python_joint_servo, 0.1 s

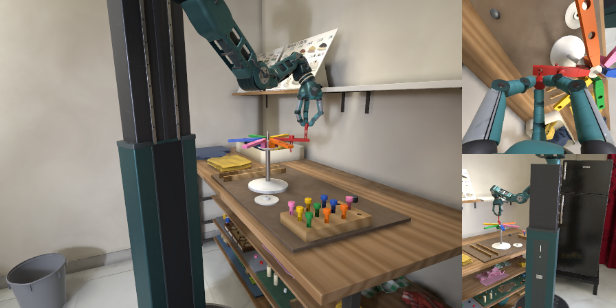R joints -88 42 69 -38 -103 -111, 155 507 285, -4 -5 -100, -99 -12 5, 14, tips 0 -15 151, 14 8 151, -13 7 151. Torso joints 839. Base. Camera 649 -476 401, -66 72 -21, 74 67 -3
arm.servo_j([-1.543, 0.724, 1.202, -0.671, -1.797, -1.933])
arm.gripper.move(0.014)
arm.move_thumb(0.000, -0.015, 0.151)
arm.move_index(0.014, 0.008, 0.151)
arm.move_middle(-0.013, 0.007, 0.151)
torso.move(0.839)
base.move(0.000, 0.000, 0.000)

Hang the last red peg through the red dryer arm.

arm.servo_j([-1.545, 0.707, 1.157, -0.663, -1.748, -1.892])
arm.gripper.move(0.000)
arm.move_thumb(0.000, 0.002, 0.141)
arm.move_index(-0.009, -0.006, 0.135)
arm.move_middle(0.010, -0.005, 0.136)
